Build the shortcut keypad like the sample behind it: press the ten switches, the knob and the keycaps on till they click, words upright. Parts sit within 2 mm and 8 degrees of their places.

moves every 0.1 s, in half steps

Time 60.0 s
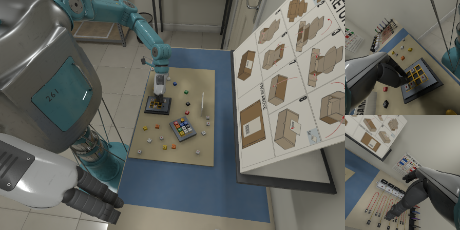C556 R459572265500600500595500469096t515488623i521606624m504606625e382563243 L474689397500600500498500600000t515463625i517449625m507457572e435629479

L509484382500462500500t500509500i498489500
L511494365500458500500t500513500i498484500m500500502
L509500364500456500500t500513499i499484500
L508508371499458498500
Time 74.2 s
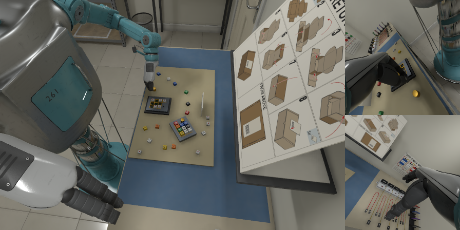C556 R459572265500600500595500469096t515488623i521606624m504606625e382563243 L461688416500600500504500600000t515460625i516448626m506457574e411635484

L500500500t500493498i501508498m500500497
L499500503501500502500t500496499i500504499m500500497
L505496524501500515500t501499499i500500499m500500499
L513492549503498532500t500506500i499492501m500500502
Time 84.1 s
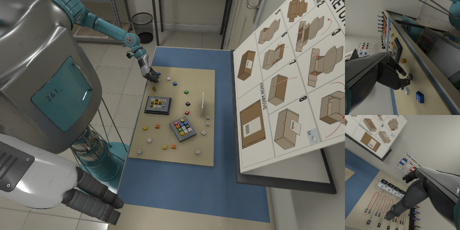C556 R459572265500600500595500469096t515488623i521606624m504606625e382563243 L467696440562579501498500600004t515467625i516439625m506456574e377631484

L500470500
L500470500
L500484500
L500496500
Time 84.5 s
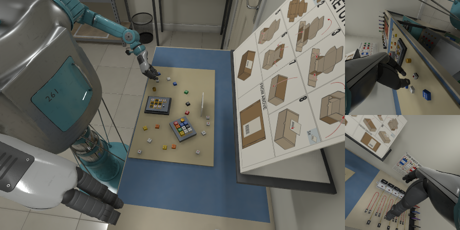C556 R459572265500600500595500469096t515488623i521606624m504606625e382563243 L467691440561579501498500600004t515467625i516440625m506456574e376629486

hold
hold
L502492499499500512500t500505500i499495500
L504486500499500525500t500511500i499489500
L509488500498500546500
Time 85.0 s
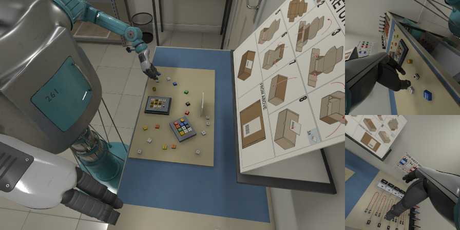C556 R459572265500600500595500469096t515488623i521606624m504606625e382563243 L467690440551586501498500600014t515474625i515433625m506456574e380627488

L511498499498500563500
L513504500499500565500
L513508503498500559500i500499500
L508512503500500545500
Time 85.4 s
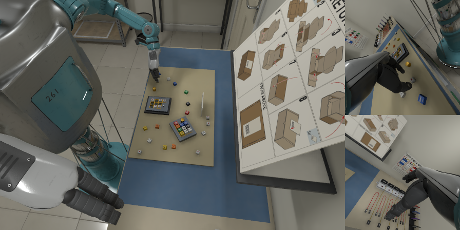C556 R459572265500600500595500469096t515488623i521606624m504606625e382563243 L468691440510600500498500600021t515478625i515429625m506456574e403622493

L505512502499500530500e558486500
Le529494499
L500502500500500504500
hold
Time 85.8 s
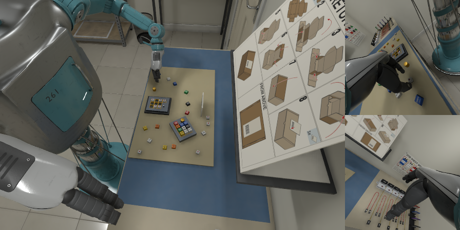C556 R459572265500600500595500469096t515488623i521606624m504606625e382563243 L468693440500600500498500600021t515478625i515428625m506456574e411620493

hold
L500514500499498498500t500496500i500502500
L500528500t500494500i500505500
L500528500500498500500t500494500
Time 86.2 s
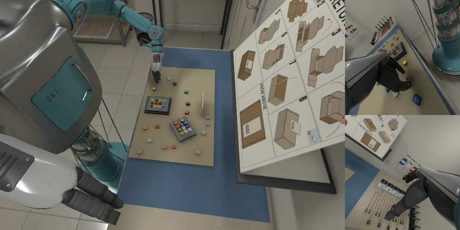C556 R459572265500600500595500469096t515488623i521606624m504606625e382563243 L468696440500600500497500600015t515474625i515431625m506456574e411622493

L500518500t500495500i500505500
L501510502t500495500i500505500
L500506500t500495500i500505500
Lt500495500i500505500
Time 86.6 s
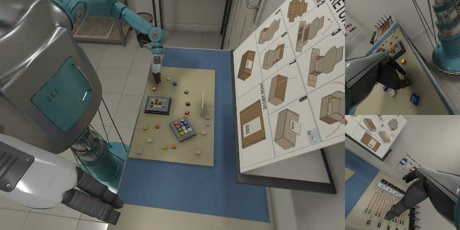C556 R459572265500600500595500469096t515488623i521606624m504606625e382563243 L468698440500600500496500600006t515468625i515437625m506456574e411623492

L500500500t500495500i501505500
Lt500495500i501505500
Lt500498500i500501500
Lt500496498i500504498m500500499
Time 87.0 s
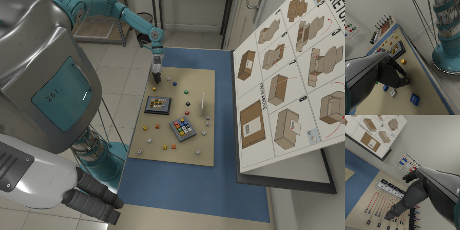C556 R459572265500600500595500469096t515488623i521606624m504606625e382563243 L468698440500600500496500600003t515465625i516439626m506456574e411623492

Lt501492497i501508497m500500497
L501498497
L500482482500502500500m500500497
L501466457500504500500m500500497
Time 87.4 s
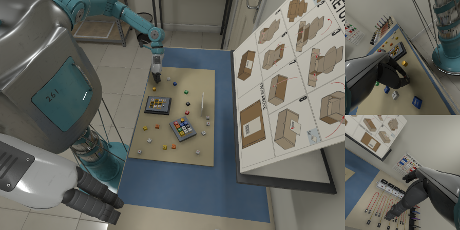C556 R459572265500600500595500469096t515488623i521606624m504606625e382563243 L468696437500600500497500600001t515464624i516441625m506456571e411623492

L502460419500508500500m500500497
L504462386500510500500m500500497
L503474376500512500500
L502486383498512501500m500500497
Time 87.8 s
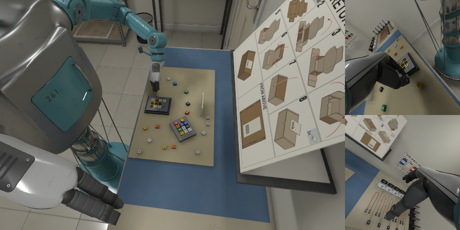C556 R459572265500600500595500469096t515488623i521606624m504606625e382563243 L468689414500600501505499600001t515464624i516441625m507456567e420627487

L503500411497510499500
L503510443
L502510472500502500500m500500497
L500504491
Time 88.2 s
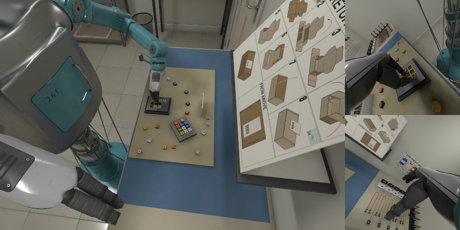C556 R459572265500600500595500469096t515488623i521606624m504606625e382563243 L469691404500600500509500600001t515464624i516441625m507456564e425636479

hold
hold
L501508502
L500516504
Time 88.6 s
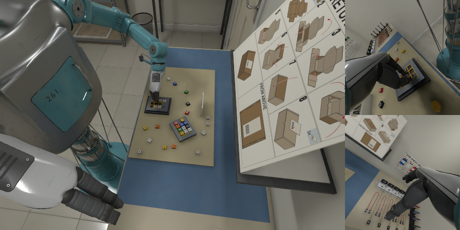C556 R459572265500600500595500469096t515488623i521606624m504606625e382563243 L469692404500600500509500600001t515464624i516441625m507456563e425637479

L500516504
L501512502
L500508500
hold
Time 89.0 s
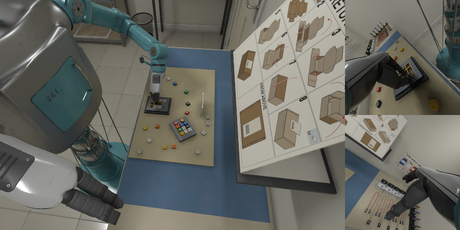C556 R459572265500600500595500469096t515488623i521606624m504606625e382563243 L469694405500600500509500600001t515464624i516441625m507456563e425637479

hold
hold
Lt500496499i500504499
L500502500t500499500i500501500
Lt500501500i500499500
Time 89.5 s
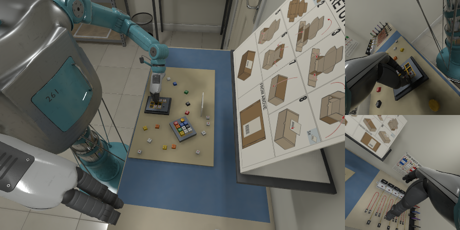C556 R459572265500600500595500469096t515488623i521606624m504606625e382563243 L469694404500600500509500600002t515465624i515440625m507456563e425637478

L500502500t500502500i500499500
Lt500503500i500498500
L500498500
L499488498
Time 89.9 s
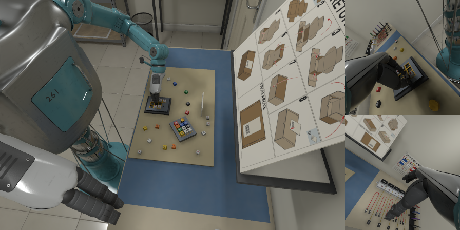C556 R459572265500600500595500469096t515488623i521606624m504606625e382563243 L469694404500600500509500600006t515468625i516437626m507456563e425637478

L498478496t500502500m500500502
L499484498m500500504
L500494500m500501504
Lm500501507
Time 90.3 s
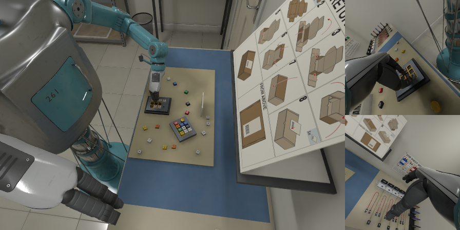C556 R459572265500600500595500469096t515488623i521606624m504606625e382563243 L468691404500600500509500600008t515469624i516437626m507456567e425636479

hold
Lt500497500i500503500m499500506
Lt500495500i500505500
L502502499t500495500i500506500
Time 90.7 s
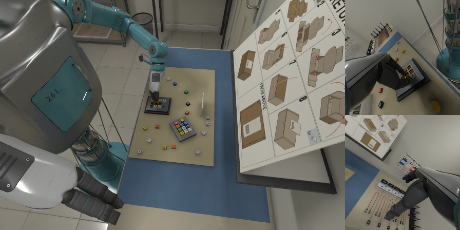C556 R459572265500600500595500469096t515488623i521606624m504606625e382563243 L468691404500600500509500600002t515466625i516440626m506457574e425636479

Lt500495500i501506500
L500504500t500495500i501506500
L500504500t500495500i501506500
L500508500t500495500
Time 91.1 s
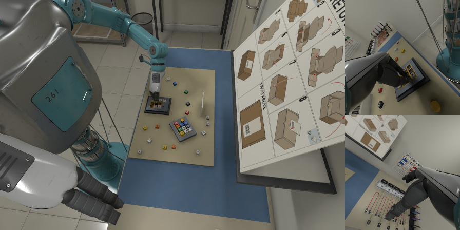C556 R459572265500600500595500469096t515488623i521606624m504606625e382563243 L469692404500600500509500600000t515461625i517447626m506457574e425637479

L500510500t500497499i500505499
L500512500t501486495i502515494m500500498
L498516501t501492497i502509497
L498518501t501494498i501506498m501500497
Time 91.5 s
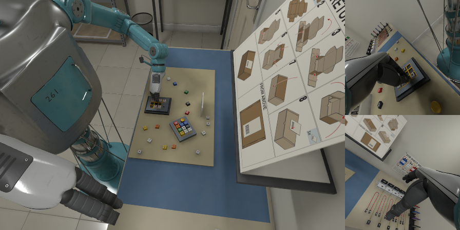C556 R459572265500600500595500469096t515488623i521606624m504606625e382563243 L469693404501600500508500600000t515458624i517450625m506457572e425637478

L499520503
hold
hold
L498504501t500495498i501506498
L498494501t500498500i500502500
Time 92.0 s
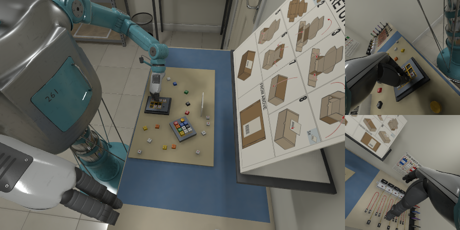C556 R459572265500600500595500469096t515488623i521606624m504606625e382563243 L469693404500600500508500600000t515459624i517449625m507457571e425637478

L497482490500502500500t500501500i500499500
L494472474t501502500i500497500
L485478438500506500500t501507500i499490501m500500502
L479490403498510501500t501512500i498483501m500500503
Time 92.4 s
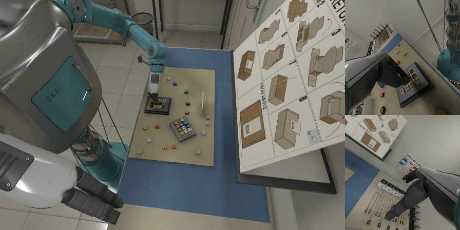C556 R459572265500600500595500469096t515488623i521606624m504606625e382563243 L467689398500600500511500599000t515462624i517449626m507457571e427639476

L475498383498514501500t500516500i498481500
L474502379500514500500i499484499e530556403
L473504377500512500500i500492499
L473504377500512500500m499500501
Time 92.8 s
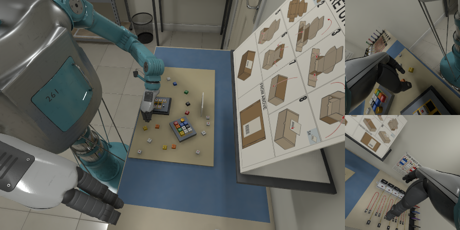C556 R459572265500600500595500469096t515488623i521606624m504606625e382563243 L461689373500600500520500598019t515477624i515429626m507457574e434650456

L474506379500512500500
L475508381499512498500
L476510389499512498500
L479510403497510499500
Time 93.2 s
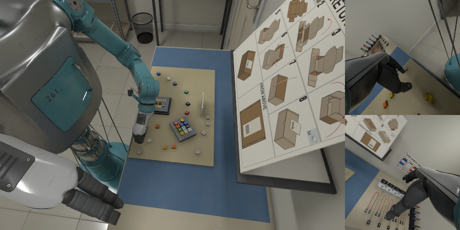C556 R459572265500600500595500469096t515488623i521606624m504606625e382563243 L456691348500600500529500596020t515478624i516429626m506457574e439655434

L483508430498508501500
L489508454
L495506476500502500500
hold
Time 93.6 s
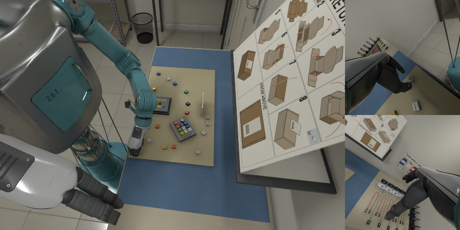C556 R459572265500600500595500469096t515488623i521606624m504606625e382563243 L453693337500600500533500595020t515478624i516429626m506457574e439655424

hold
hold
hold
L497514504499502498500t500497500i499503500
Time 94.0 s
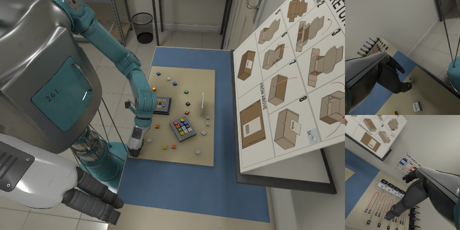C556 R459572265500600500595500469096t515488623i521606624m504606625e382563243 L453693337500600500533500595020t515478624i516429626m506457574e439655424

L496526506t500494500i499505500
L497528504500502500500i500505500
L500518500t500495500i500506500
L500510500t500496500i500506500
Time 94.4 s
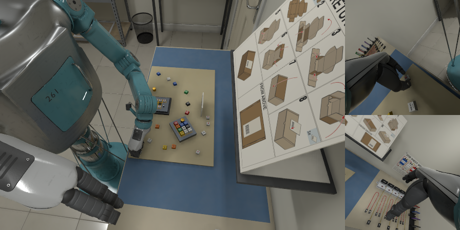C556 R459572265500600500595500469096t515488623i521606624m504606625e382563243 L453697337500600500534500594012t515472624i515434626m506457574e438656425

L500506500t500496500i500506500
Lt500496500i501506500
Lt500496500i501506500
Lt500496500i501506500
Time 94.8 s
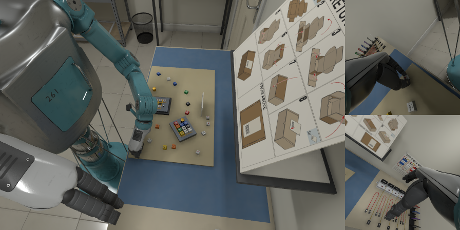C556 R459572265500600500595500469096t515488623i521606624m504606625e382563243 L453698337500600500534500594004t515468624i516441626m506457574e438656425

Lt500499500i500502499
Lt500496499i501506498m500500499
Lt500492497i501509496m500500497
L500498504t501492497i501508497
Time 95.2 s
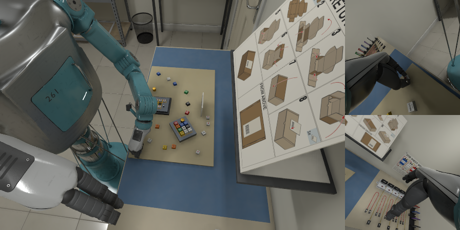C556 R459572265500600500595500469096t515488623i521606624m504606625e382563243 L453698337500600500534500594002t515467624i516443625m506457573e438656425

L503488519500498500500t501491498i501508498m500500497
L505476538500494500500t501491498m500500497
L510472571500490500500m500500497
L517474601500488500500m500500497e484494593
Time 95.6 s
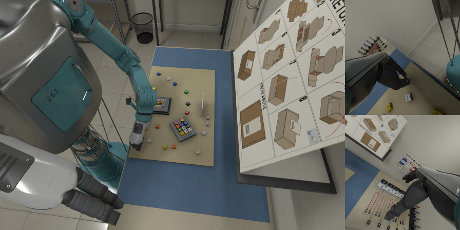C556 R459572265500600500595500469096t515488623i521606624m504606625e382563243 L454694345501600500530500595002t515467624i516443626m506456570e438656433

L519480620500486500500
L520486626500484500500m501500497
L520490626501484502500
L521492624501484502500m500500497
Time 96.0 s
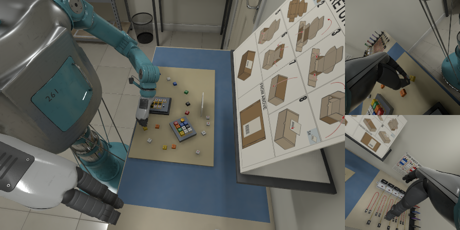C556 R459572265500600500595500469096t515488623i521606624m504606625e382563243 L458691371501600499519501598002t515467624i516443626m507456566e432651457

L518496614500486500500
L516500599500488500500m500500497
L512504574501490502500
L509504549
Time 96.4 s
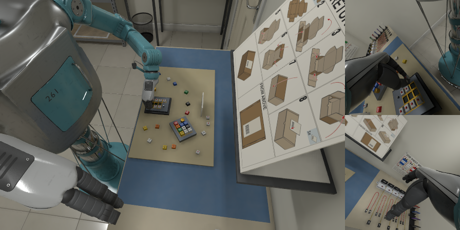C556 R459572265500600500595500469096t515488623i521606624m504606625e382563243 L462690392500600499510501599002t515467624i516443626m507456563e426641474

L505504524502498499500m500499499e489492514
L502502508
hold
L500500500
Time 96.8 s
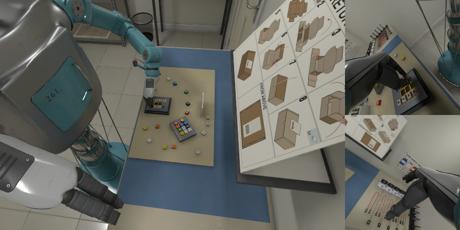C556 R459572265500600500595500469096t515488623i521606624m504606625e382563243 L463691395501600500509500600002t515467624i516443626m507455563e425640476

L500502500
L500510500501498502500
L501516497
L501516497
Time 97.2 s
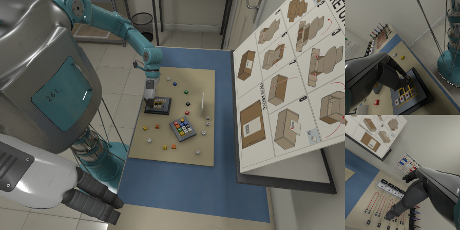C556 R459572265500600500595500469096t515488623i521606624m504606625e382563243 L463693395500600500508500600002t515467624i516443626m507455563e425641475

L499512498
hold
L500502500
hold
hold
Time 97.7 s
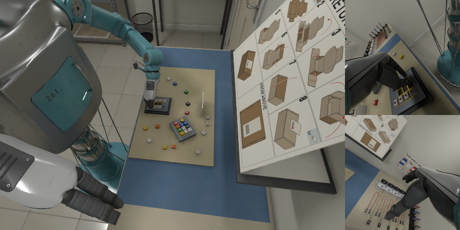C556 R459572265500600500595500469096t515488623i521606624m504606625e382563243 L463694395500600500508500600002t515467624i516443626m507455563e425641475

L500502500t501494499i501506498
Lt500498499i500502499
L500502500t500501500i500499500
L500502500t500501500i500499500
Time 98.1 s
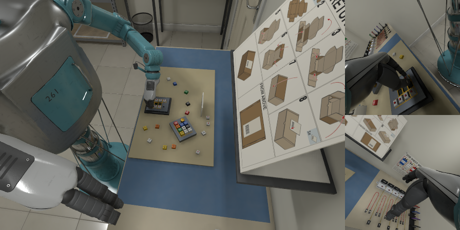C556 R459572265500600500595500469096t515488623i521606624m504606625e382563243 L463694395500600500508500600004t515468624i516442626m507455563e425641475

Lt500502500i500498500
L500500500t500502500i499497500
L499488503t500504500i499495500
L499480503t500502500i499495500
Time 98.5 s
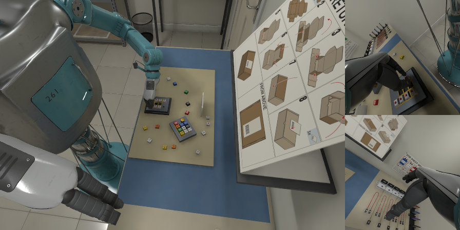C556 R459572265500600500595500469096t515488623i521606624m504606625e382563243 L462693395500600500508500600009t515471625i515439626m507455563e425641475

L501484502t501500500i499496500m500501504
L500494500t500498500i500498500
Lm500501508
Li500501500
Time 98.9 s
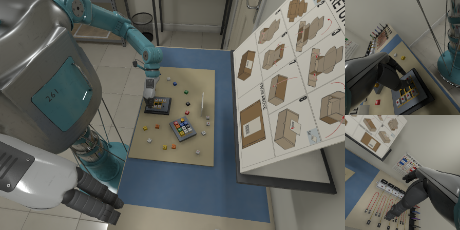C556 R459572265500600500595500469096t515488623i521606624m504606625e382563243 L462691395500600500508500600009t515470625i515436626m507457569e425640476

Lt500496500i500505500m499500507
Lt500494500i501507500
Li501507500
Lt500495500i501507500
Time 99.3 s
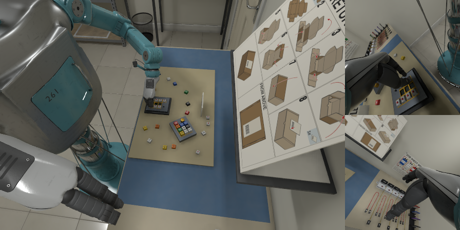C556 R459572265500600500595500469096t515488623i521606624m504606625e382563243 L462691395500600500508500600000t515465625i516443626m506457574e425640476

Lt500495500i501507500
Lt500495500i501506499
Lt500495500
L500502500t500495498i501506498
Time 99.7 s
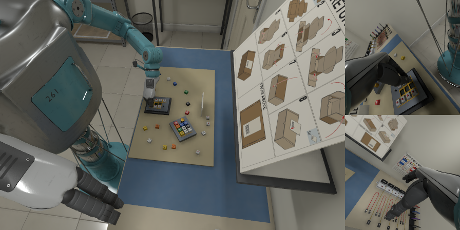C556 R459572265500600500595500469096t515488623i521606624m504606625e382563243 L462691395500600500508500600000t515461625i517449625m506457574e425640476

Lt500495498i500503499m500500498
L500506500t500496499i500501500
L500508500m500500499
L500510500t500493498i500503499
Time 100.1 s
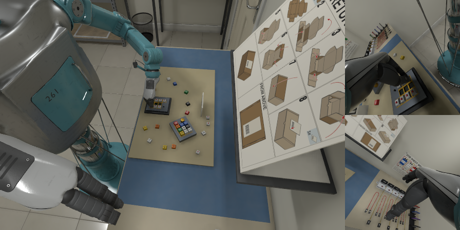C556 R459572265500600500595500469096t515488623i521606624m504606625e382563243 L462692395500600500508500600000t515459625i517450625m506457572e425640475

L500512500i501506498m500500498
L501516502t501493498i502509497
L501520502t501492498
Li501508497
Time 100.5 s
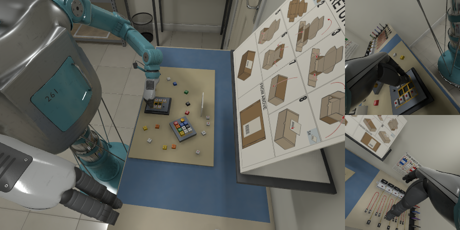C556 R459572265500600500595500469096t515488623i521606624m504606625e382563243 L462693395500600500508500600000t514460625i518452625m506457571e425641475

hold
hold
hold
L502506504t502493498i501505498
L504496500500498500500t500498499i500502499
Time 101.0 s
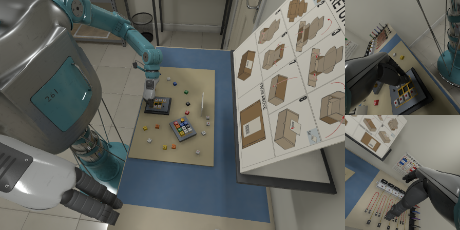C556 R459572265500600500595500469096t515488623i521606624m504606625e382563243 L462693395500600500508500600000t514460625i518453624m506457571e425641475

L517484485500490500500t500501500i500499500
L534474465500478500500t501504500i499493502m500500501
L557472436500462500500t502508499i499489501m500500503
L578476414500448500500t502512499i498485500
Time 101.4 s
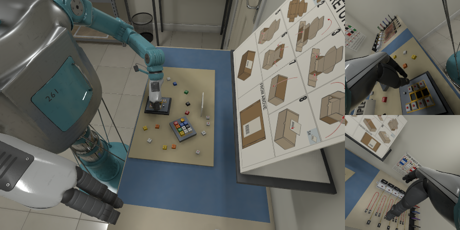C556 R459572265500600500595500469096t515488623i521606624m504606625e382563243 L471688386500600500488500599000t514466625i517445626m506457572e428644469

L590482402500442500500t501516500i499483500
L594488398499438498500t500511500i499486500m500500501e537548377
L593494396499438498500t500505500
L592498397499438498500
